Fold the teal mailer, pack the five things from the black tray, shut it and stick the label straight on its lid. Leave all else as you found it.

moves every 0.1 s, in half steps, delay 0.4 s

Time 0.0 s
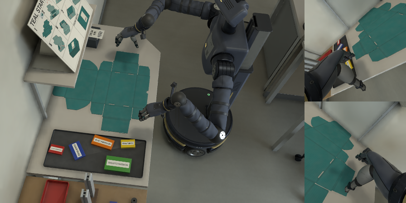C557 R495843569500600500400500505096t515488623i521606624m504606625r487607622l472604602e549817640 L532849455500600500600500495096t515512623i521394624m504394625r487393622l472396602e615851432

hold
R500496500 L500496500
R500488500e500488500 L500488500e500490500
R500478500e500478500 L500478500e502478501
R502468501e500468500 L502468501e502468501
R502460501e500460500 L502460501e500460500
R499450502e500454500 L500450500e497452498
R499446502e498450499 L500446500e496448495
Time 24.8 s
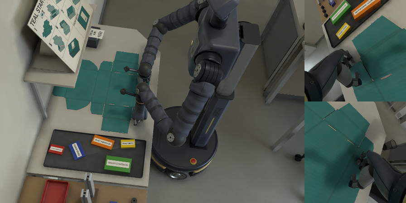C557 R518882524497595470509530595022t517521606i517572607m506543574r490540566l479539559e542821588 L514882472503595532508468594021t517479606i517429608m506457574r490460566l478460559e558826414

L503450562525502496500i501508499
L505468577525502496500i501509500
Ri499503503 L503492581523500497500i501506500
Ri499503503 L503512574523500497500
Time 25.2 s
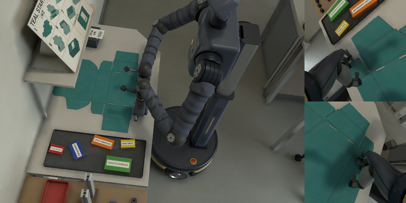C557 R518882524497596471509529595023t517521606i516574608m506543574r490540566l479539559e542821588 L514874478503590543508457590025t517479606i516421608m506457574r490460566l478460559e558825414

Ri499503503 L505532566522500499500i500502500
L505546554517500499500i500500501e512516523
Ri499502503 L504548537510500499500i499499501
L500532519i499498501
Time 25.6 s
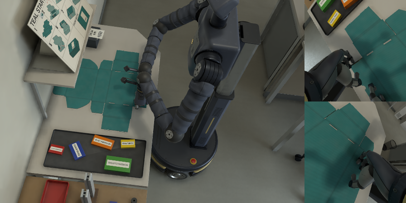C557 R518882525497596471509529595023t517521606i516574608m506543574r490540566l479539559e542821588 L515868495505581558507441581020t517479606i517430607m506457574r490460566l478460559e556829420

L500498504i499497501
Ri499502503 L497454493498500499500
L494422490497500501500i499497500
L495410488496500500500
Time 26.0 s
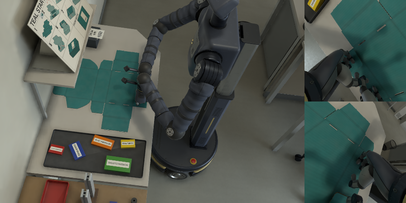C557 R518882525497596471509529595023t517521606i516574608m506543574r490540566l479539559e542821588 L517877505506575566507433574020t517479606i517431607m506457574r490460566l478460559e559832426

L497426489496500500500e471488502
Ri500501502 L499464495e482492499
hold
L498500499
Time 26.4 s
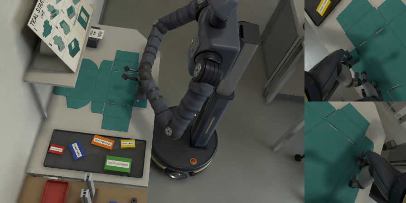C557 R518882525497596471509529595023t517521606i516574608m506543574r490540566l479539559e542821588 L516866504506576565507435575022t517479606i516427608m506457574r490460566l478460559e557832426

Li500501500
R501512494
hold
Ri499501503 L496500500
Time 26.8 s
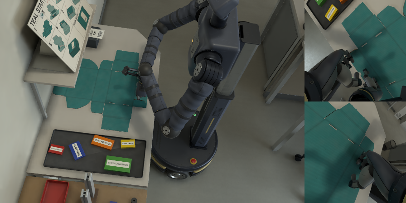C557 R518882525497596471509529595023t517521606i517573607m506543574r490540566l479539559e542821588 L516858503506577564507436576022t517479606i516427608m506457574r490460566l478460559e553831427

hold
hold
L498502499
hold
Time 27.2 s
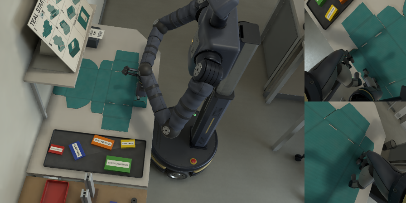C557 R518882525497596471509529595023t517521606i517573607m506543574r490540566l479539559e542821588 L516858503506577564507436576021t517479606i517428608m506457574r490460566l478460559e553830427

R501510498 L497502501
R503494527493498500500e506490541 L499508509493500500500
R507474562488498500500i499501503e514480583 L500516519486500501500
R507462590490500501500e523472602 L501522526483500501500
R508460596493502500500i500499498e529468596 L503526530480500502500
R510476592503500499500e526468578 L503538523475500504500e469496537
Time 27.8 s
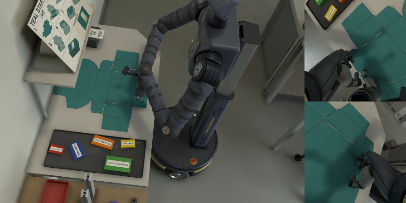C557 R518882526497595470508530595022t517521606i517572608m506543574r490540566l479539559e542821589 L516859503506577563507436577021t517479606i517428608m506457574r490460566l478460559e553830427

R510496589513500498500i501499497e523474560 L503556514471500502500e462488533
R506512587520500498500i500500499e520480544 L498566511470500503500e467492536
R507518583523500497500e517484534 L500568512473500503500e479498543
R507528555518500497500 L502558508481500500500e493502531
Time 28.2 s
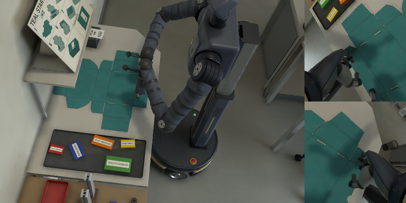C557 R520875545496594465508535593023t517521606i516573609m506543574r490540566l479539559e547815608 L516864508505585552508448585021t517479606i517428608m506457574r490460566l478460559e549832435

R505534519513500498500 L502546504e503504514
R504534498507500500500 L501528498499500502500
R501528491
R498518480 Li500497501
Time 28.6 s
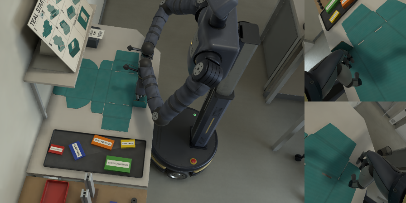C557 R521877563498598479509521597022t517521606i517573608m506543574r490540566l479539559e551810619 L516879510503595532509467594021t517479606i517428608m506457574r490460566l478460559e542831443

R496506472 Li499496502
R497496477 Li499496502
R498486487496500500500 Li499496502
R498476492490500501500i501496499
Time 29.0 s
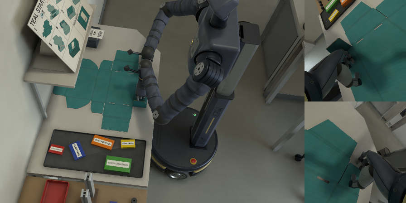C557 R522884563498599483509517598022t517521606i517573607m506543574r490540566l479539559e552813617 L516883510502595530509470595020t517479606i517430606m506457574r490460566l478460559e543831445

R498470492487500502500i501495499 Li499495502
R497466489483500501500i501494498 Li499495503
R496466491481500500500i501493498e505480526
R498484511488500500500i500497499
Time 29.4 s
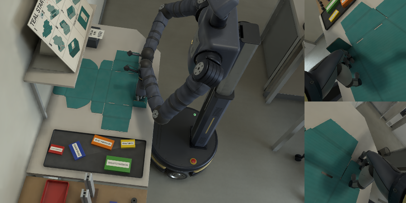C557 R522882560498598481509519598025t517521606i516577609m506543574r490540566l479539559e550814614 L516883510502596529509470595021t517479606i517429606m506457574r490460566l478460559e542831446

R501508533i500501500 Li499495503
R502532532 Li499494503
R501544514i500502501
R498530487496500500500
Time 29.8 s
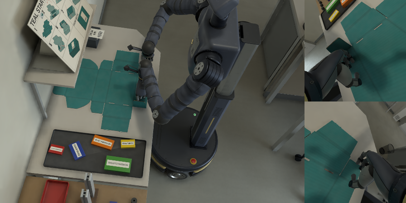C557 R522875559497595470509530595022t517521606i517571607m506543574r490540566l479539559e552811619 L516883510502595530509470595021t517479606i517429607m506457574r490460566l478460559e542831446

R494504466490500501500 Li499494504
R493476468486500503500
R494456475482500503500e498484515
R494446471478500501500e496480514 Li499493504
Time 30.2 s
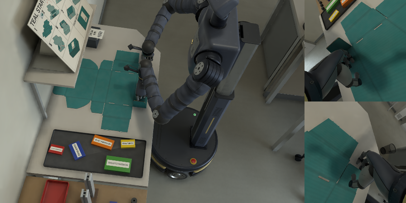C557 R522882563498595469509531595022t517521606i517572607m506543574r490540566l479539559e556810622 L516883510502596530509470595021t517479606i517428607m506457574r490460566l478460559e542831446

R493446456477500500500e494488506
R492458439476500502500 Li499493503
R492478430477500503500
R492502428478500501500 Li499492503
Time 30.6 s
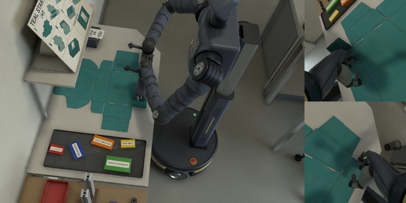C557 R521876556496591458508542590022t517521606i517573608m506543574r490540566l479539559e555810623 L516882510502595530509470595021t517479606i517429607m506457574r490460566l478460559e542831446

R492522428478500501500
R493540438483500501500
R495550453487500502500e518540466
R496540472493500500500e520534477
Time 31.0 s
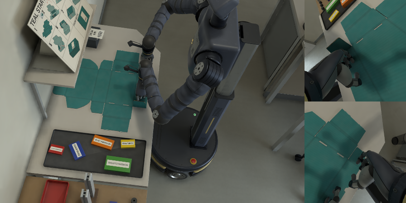C557 R520868542494582443507557582022t517521606i517573608m506543574r490540566l479539559e554810621 L516882510502595530509470595021t517479606i517428607m506457574r490460566l478460559e542831446

R497520489 Li499491504
R499474502502500501500
R499430509504500500500 L499510497i498491504
R488414512505500499500 L486504496507500497500
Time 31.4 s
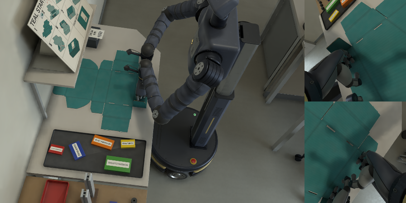C557 R519876530494575434507567574022t517521606i517573608m506543574r490540566l479539559e555818613 L516882510502595530509470595021t517479606i517428607m506457574r490460566l478460559e542831446

R475420511508500498500e462470498 L469494493509500496500
R454454503510500499500e455474485 L441478490515500498500
R436490499511498497500 L418462489520500498500
R428508499513500498500 L409452488520500498500i501504498
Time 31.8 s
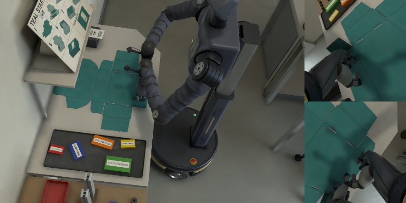C557 R518868530494576435507565575022t517521606i517573608m506543574r490540566l479539559e555818613 L516882510502595530509470595022t517479606i517428608m506457574r490460566l478460559e542831446

R427510498512500500500 L409452485520500498500i501507497
R422518498514500499500 L411462473i501507497e466466480
R415528498517500499500 L415478454502500501500e466464480
R410536498519500500500 L419492440492500502500
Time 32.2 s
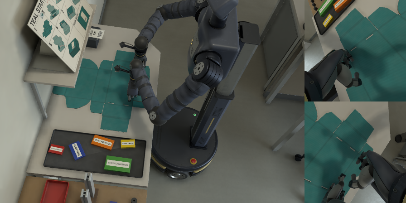C557 R507860531495580441507559580022t517521606i517573608m506543574r490540566l479539559e546813610 L502876509504591540508459591026t517479606i515419611m506457574r490460566l478460559e538828442

R410540495519500500500e453474430 L424502432487500502500
R411540496521500501500e452470420 L425506430485500502500
R410540498521500501500e459474408 L427506431485500502500
R422542498519500500500e470480401 L434510435483500501500
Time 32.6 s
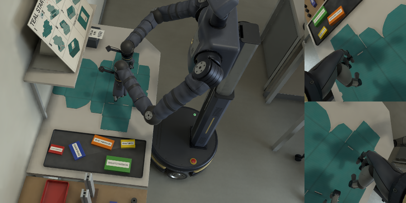C557 R489865532496587450508550586022t517521606i517573608m506543574r490540566l479539559e537810600 L483869502504589545508454589022t517479606i516427608m506457574r490460566l478460559e531821438

R434540498516502500500 L441516442483500501500
R461540500 L457524458480500502500
R486538501503500502500 L471532474479500504500
R499528502 L487526490486500503500
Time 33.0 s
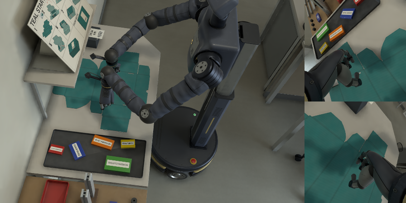C557 R470875531498593464508536593022t517521606i517573608m506543574r490540566l479539559e527805582 L467871486504594535508465593022t517479606i516427608m506457574r490460566l478460559e525815437

R502512501 L496510500
hold
R501510498 L499502497
hold
